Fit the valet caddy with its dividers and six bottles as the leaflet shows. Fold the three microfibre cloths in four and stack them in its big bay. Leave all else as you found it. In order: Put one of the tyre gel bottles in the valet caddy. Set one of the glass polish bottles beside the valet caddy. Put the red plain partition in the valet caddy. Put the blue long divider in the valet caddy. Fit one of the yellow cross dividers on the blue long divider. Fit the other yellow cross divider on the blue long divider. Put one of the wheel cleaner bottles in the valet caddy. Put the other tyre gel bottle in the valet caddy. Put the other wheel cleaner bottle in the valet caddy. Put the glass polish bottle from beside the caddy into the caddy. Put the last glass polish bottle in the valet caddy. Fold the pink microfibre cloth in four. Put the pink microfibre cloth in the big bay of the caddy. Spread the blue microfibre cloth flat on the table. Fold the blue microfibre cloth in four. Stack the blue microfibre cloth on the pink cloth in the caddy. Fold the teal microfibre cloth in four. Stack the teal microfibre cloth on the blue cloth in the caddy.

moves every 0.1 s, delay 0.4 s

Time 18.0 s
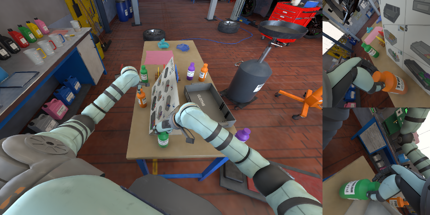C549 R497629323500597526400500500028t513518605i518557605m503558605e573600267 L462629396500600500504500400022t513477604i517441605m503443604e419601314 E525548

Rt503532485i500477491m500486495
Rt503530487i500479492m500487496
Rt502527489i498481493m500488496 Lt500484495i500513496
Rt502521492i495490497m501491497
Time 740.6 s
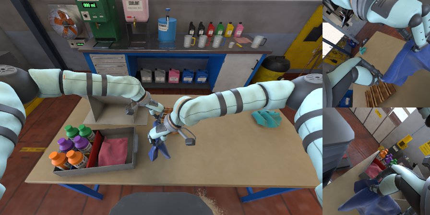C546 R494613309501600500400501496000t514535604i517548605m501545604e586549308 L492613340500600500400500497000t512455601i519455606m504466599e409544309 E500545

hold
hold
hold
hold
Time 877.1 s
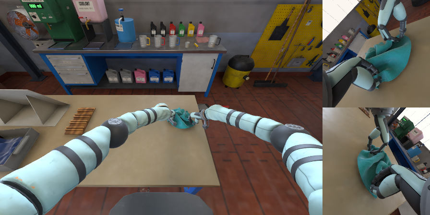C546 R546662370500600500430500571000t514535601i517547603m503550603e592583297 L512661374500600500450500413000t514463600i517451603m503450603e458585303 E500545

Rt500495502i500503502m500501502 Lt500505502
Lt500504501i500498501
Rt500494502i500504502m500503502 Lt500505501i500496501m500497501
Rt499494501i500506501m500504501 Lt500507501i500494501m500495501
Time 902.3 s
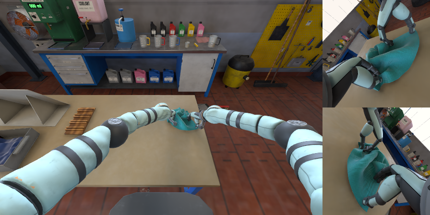C546 R546661370499600502447498585051t513504605i518568605m503567605e594580297 L512661374500600500450500413000t514463602i517452605m503455604e459584303 E500545

Rt500508500
Rt500507500
Rt500507500
hold
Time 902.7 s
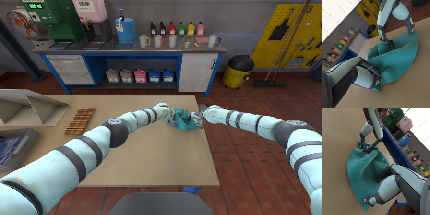C546 R546661371499600501447498585048t513507605i518568605m503567605e593580298 L512661374500600500450500413000t514463602i517452605m503455604e459584303 E500545

hold
hold
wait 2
Rt501502500
hold
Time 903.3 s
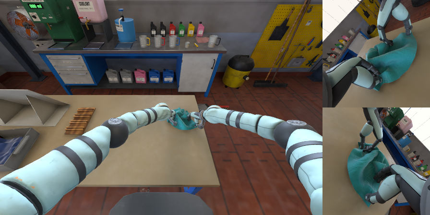C546 R546661371499600501447498585042t512513605i518568605m503567605e593580298 L512661374500600500450500413000t514463602i517452605m503455604e459584303 E500545

Rt501501500
hold
R499500498
hold
R499501499t501500500
hold
Rt501499500
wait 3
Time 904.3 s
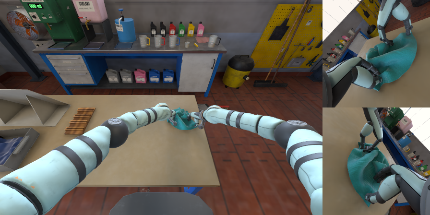C546 R546661371499600502447498585042t512512604i518568605m503567605e593580298 L512661374500600500450500413000t514463602i517452605m503455604e458584303 E500545

Rt502499500
hold
hold
Rt502498500
hold
R499501498
Rt501498501
Rm500501500
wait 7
R500501498
Rt501497500
hold
hold
hold
hold
hold
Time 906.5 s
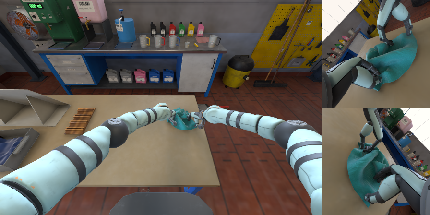C546 R546661370499600502447498585045t513511604i518568605m503568605e594580298 L512661374500600500450500413000t514463602i517452605m503455604e459584303 E500545

hold
Rt500498500
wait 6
Rt500499500
hold
hold
hold
hold
R499502499t499499501
R499501499
hold
hold
hold
hold
R500501498t500500499
hold
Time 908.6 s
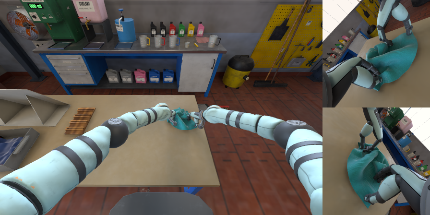C546 R546661371499600501447498585045t512510605i518568605m503568605e593580298 L512661374500600500450500413000t514463602i517452605m503455604e459584303 E500545

hold
hold
hold
R500501499m500499500
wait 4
Rt500501501
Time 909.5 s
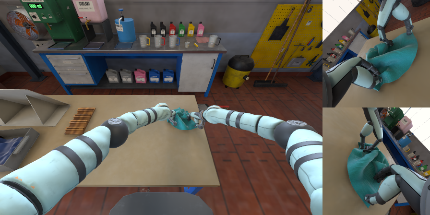C546 R546661371499600502447498585045t513510604i518568605m503568605e593580298 L512661374500600500450500413000t514463602i517452605m503455604e459584303 E500545

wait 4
Rt499501500
hold
R500501498
hold
hold
hold
R499501499
hold
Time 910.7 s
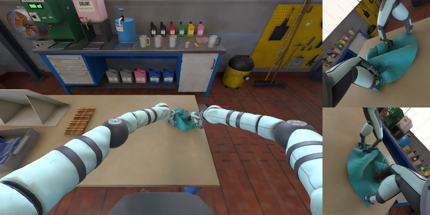C546 R546661371499600501447498585044t513511605i518568605m503567605e594580298 L512661374500600500450500413000t514463602i517452605m503455604e459584303 E500545

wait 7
R500500499
hold
R500501499
Rt500500499
hold
hold
hold
R499501499
Rt499500501m500501500
hold
Rt499501501
hold
R500501498
hold
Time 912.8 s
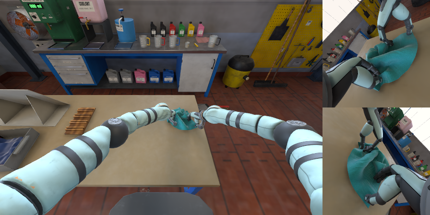C546 R546661371499600502447498585045t513510604i518568605m503567605e593580298 L512661374500600500450500413000t514463602i517452605m503455604e459584303 E500545

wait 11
Rt501500500
hold
hold
hold
hold
hold
hold
hold
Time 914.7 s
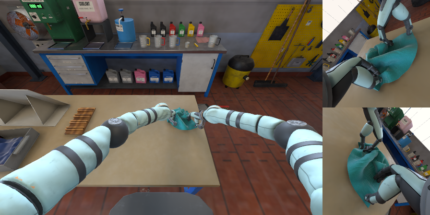C546 R546661371499600501447498585044t513511605i518568605m503568605e594580298 L512661374500600500450500413000t514463602i517452605m503455604e459584303 E500545

hold
hold
hold
hold
Rt500499500
hold
hold
hold
hold
hold
hold
hold
hold
hold
hold
hold
hold
hold
hold
Rt499500500
hold
hold
hold
hold
hold
hold
hold
hold
Rt500499501
hold
hold
hold
hold
hold
hold
hold
hold
Rt500499499
hold
hold
hold
hold
Rm500499500
hold
hold
Rt500500501
hold
hold
hold
hold
hold
hold
hold
hold
hold
hold
hold
hold
Rt500499500
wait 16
Rt500499499
hold
hold
hold
Rt500500501m500501500
hold
hold
hold
hold
hold
hold
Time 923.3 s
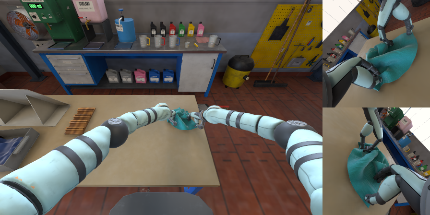C546 R546661371499600501447498585044t513511604i518568605m503568605e594580298 L512661374500600500450500413000t514463602i517452605m503455604e459584303 E500545

hold
hold
hold
hold
hold
hold
hold
hold
Rt500499501
hold
hold
hold
Rt500499500
hold
hold
hold
hold
Rt500499499
hold
hold
hold
hold
hold
Rt500499501
Rm500499501
hold
hold
hold
Rm500500499
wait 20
Rt500500499
hold
hold
hold
Rt500500501
hold
Rm500500501
hold
hold
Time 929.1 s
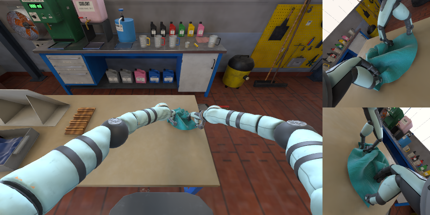C546 R546661371499600502447498585044t513511604i518568605m503568605e594580298 L512661374500600500450500413000t514463602i517452605m503455604e459584303 E500545

hold
hold
Rm500500499
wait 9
Rt500499501
hold
hold
Rt500499500
hold
hold
hold
hold
hold
Rt500499499
hold
hold
R499500499
hold
R499501499m500500501
Rt500500501
R500501498
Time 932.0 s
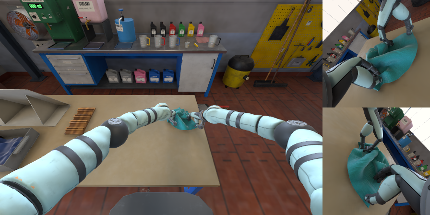C546 R546661371499600502447498585045t513510604i518568605m503567605e593580298 L512661374500600500450500413000t514463602i517452605m503455604e458584303 E500545

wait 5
Rm500501499
R500501499
hold
hold
Rm500499501
hold
hold
hold
Rt500501500
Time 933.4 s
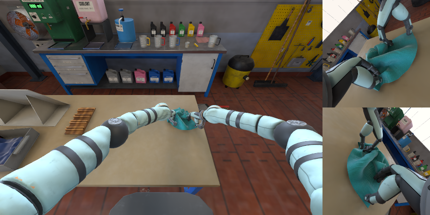C546 R546661371499600501447498585044t513511605i518568605m503568605e593580298 L512661374500600500450500413000t514463602i517452605m503455604e459584303 E500545

hold
hold
R499502498
Rm500500499
hold
R500501499
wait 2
Rm500500501
hold
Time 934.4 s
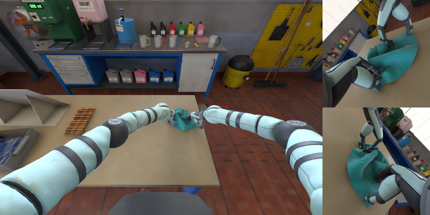C546 R546661371499600501447498585044t512511604i518568605m503567605e593580298 L512661374500600500450500413000t514463602i517452605m503455604e459585303 E500545

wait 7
Rm500501499
Rt499501500
R499502498
hold
R500501499m500500501
R500501499
hold
hold
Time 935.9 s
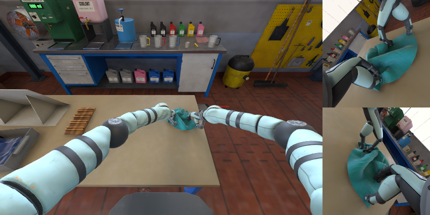C546 R546661371499600501447498585044t512511604i518568605m503568605e593580298 L512661374500600500450500413000t514463602i517452605m503455604e459584303 E500545

hold
hold
Rm500499500
hold
hold
hold
Rt500500501
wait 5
Rt500500499
hold
hold
hold
Rm500501500
hold
hold
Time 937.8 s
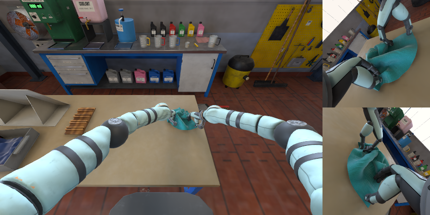C546 R546661371499600501447498585044t513511604i518568605m503567605e593580298 L512661374500600500450500413000t514463602i517452605m503455604e459584303 E500545

hold
hold
hold
R499502499
Rt500500501
R500501499
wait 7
R499501498
hold
hold
R500502499t500500499
hold
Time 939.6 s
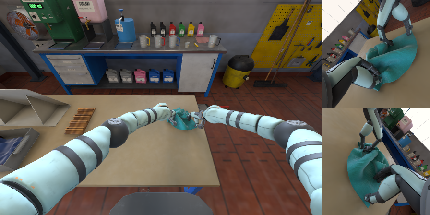C546 R546661371499600501447498585044t513511605i518568605m503568605e593580298 L512661374500600500450500413000t514463602i517452605m503455604e459584303 E500545

hold
hold
Rt500501500
hold
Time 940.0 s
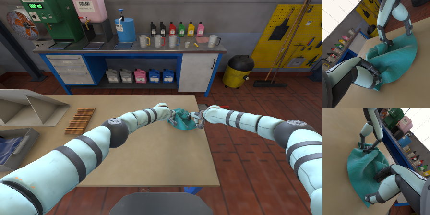C546 R546661371499600501447498585045t513511604i518568605m503568605e593580298 L512661374500600500450500413000t514463602i517452605m503455604e459585303 E500545

Rt500501501
hold
hold
Rm500499500
R500501498
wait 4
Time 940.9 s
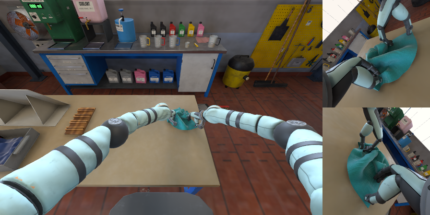C546 R546661371499600501447498585044t513511605i518568605m503568605e593580298 L512661374500600500450500413000t514463602i517452605m503455604e459585303 E500545

hold
R499502499
hold
Rm500501500
R500501499
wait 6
R499502498
hold
hold
R500501499
Rt501500500
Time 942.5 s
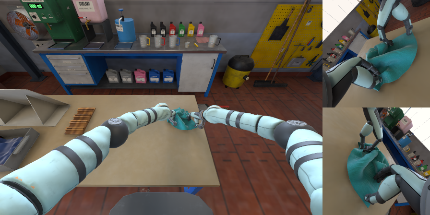C546 R546661371499600501447498585044t513511605i518568605m503568605e593580298 L512661374500600500450500413000t514463602i517452605m503455604e459584303 E500545

hold
hold
R499502499
hold
hold
R500501498
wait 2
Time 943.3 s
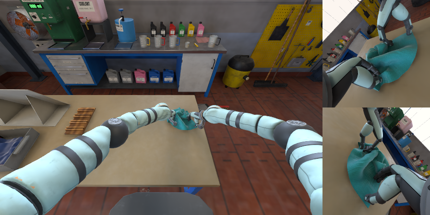C546 R546661371499600501447498585045t513511604i518568605m503568605e593580298 L512661374500600500450500413000t514463602i517452605m503455604e459584303 E500545

hold
R499502499
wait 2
R500501499
Rt501501500m500499500
hold
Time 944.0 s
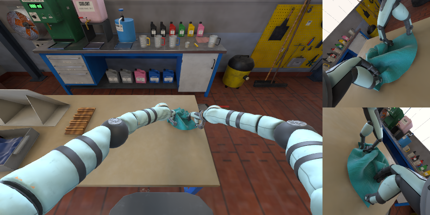C546 R546661371499600501447498585045t513511604i518568605m503568605e593580298 L512661374500600500450500413000t514463602i517452605m503455604e459584303 E500545

hold
hold
Rt500501500
hold
R499502498
hold
R499501499
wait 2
Rm500501500
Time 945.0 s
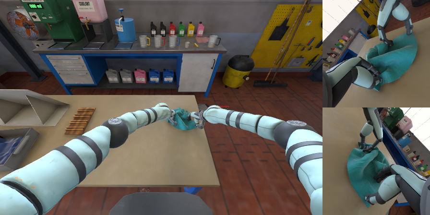C546 R546661371499600501447498585044t513511604i518568605m503567605e593580298 L512661374500600500450500413000t514463602i517452605m503455604e459584303 E500545

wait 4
Rt500502501
hold
R500502498
R500502498t501502500
hold
R500501499
hold
R499501499
hold
R499502499
Rt500501500
hold
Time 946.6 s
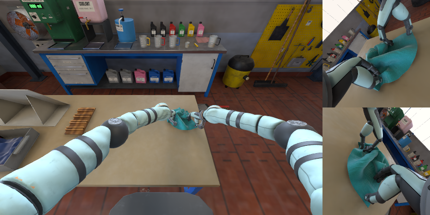C546 R546661371499600501447498585044t513512605i518568605m503568605e594580298 L512661374500600500450500413000t514463602i517452605m503455604e459584303 E500545

R499501499
Rt500501500
hold
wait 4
R500502499
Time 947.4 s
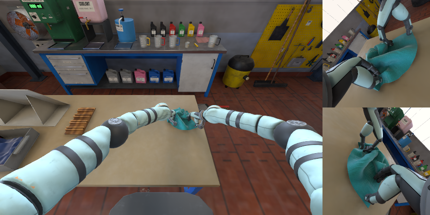C546 R546661371499600501447498585044t513511605i518568605m503568605e593580298 L512661374500600500450500413000t514463602i517452605m503455604e459584303 E500545

hold
hold
R499501499
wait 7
R500502498
hold
R499501499
hold
hold
hold
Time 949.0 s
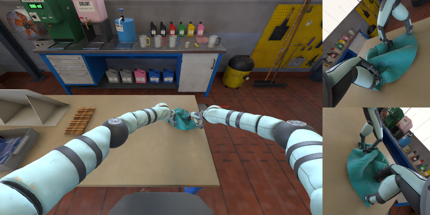C546 R546661371499600501447498585044t513511604i518568605m503568605e593580298 L512661374500600500450500413000t514463602i517452605m503455604e459584303 E500545

hold
R500502499
hold
hold
R499501499
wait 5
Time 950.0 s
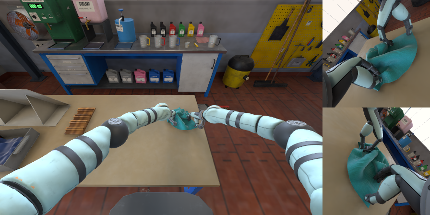C546 R546661371499600501447498585044t513511605i518568605m503568605e593580298 L512661374500600500450500413000t514463602i517452605m503455604e459584303 E500545

hold
Rt501501499
hold
hold
Rt501501500
R500501498
Rt501501501
R499501499
Rm500499500
R499502499
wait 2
R500501498
hold
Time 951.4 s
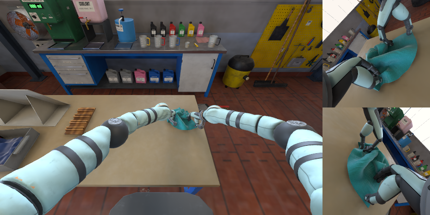C546 R546661371499600501447498585044t513511604i518568605m503568605e593580298 L512661374500600500450500413000t514463602i517452605m503455604e459584303 E500545

R499501499t500501501
hold
R499502499
hold
R500502499
R500501499t501501500
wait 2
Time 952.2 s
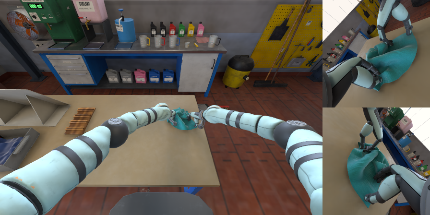C546 R546661371499600501447498585044t513511605i518568605m503567605e593580298 L512661374500600500450500413000t514463602i517452605m503455604e459584303 E500545

R499502498t500501499
hold
hold
R500501499
Rm500501500
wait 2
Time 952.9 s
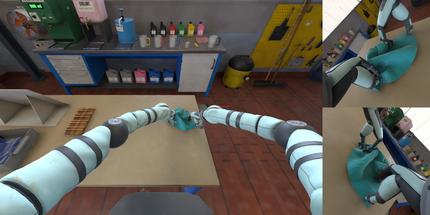C546 R546661371499600501447498585044t512511604i518568605m503567605e593580298 L512661374500600500450500413000t514463602i517452605m503455604e459584303 E500545

R499501499
Rt501500501
Rt500502501i500499500
Rt501513499i500492499m500496500
Rt502523495i500485497m500492498
Rt502527493i500483497m500490498
Rt502520494i500487497m500491498
R499500499t500506499i500495499m500494500
Rt499497503i500500501
R499500498t499493504i500503502m500499502
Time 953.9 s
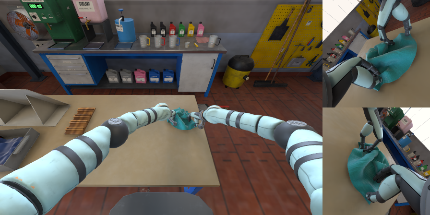C546 R546661370499600501447498585022t514526602i518557604m503563604e593580298 L512661374500600500450500413000t514463602i517452605m503455604e459584303 E500545

R500501499t499493503
Rm500499501
Rm500500501
Rt499492502i500504501m500502501
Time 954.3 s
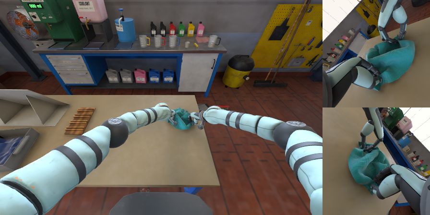C546 R546662370498600502447497585005t514535600i518550603m503556603e593581297 L512661374500600500450500413000t514463602i517452605m503455604e458584303 E500545

Rt499488502i500508501m500505501
Rt499486502i500509501m500507501
Rt499486502i500509501m500506501
R500502498t499486502i500507501m500505501
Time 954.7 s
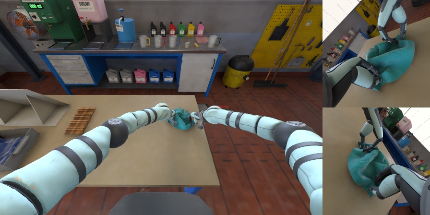C546 R546662371498600502447497585009t514532602i518551604m503554604e593581298 L512661374501600500450500413000t514463602i517452605m503455604e459585303 E500545

Rt499487502
R500502498t500488502
R500502497t500496501i500499500
Rt501508499i500494499m500497500
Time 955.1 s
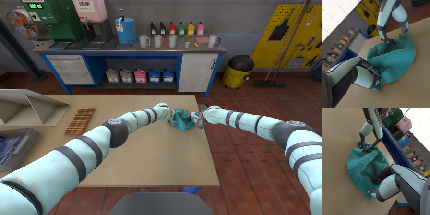C546 R546661371498600502447497585024t513524603i518560605m503560605e593581298 L512661374500600500450500413000t514463602i517452605m503455604e459585303 E500545

R500502498t502521494i500486497m500493498
Rt504532488i499480494m500489497
Rt504531485i499480492m500488496
Rt502518492i500487495m500492498
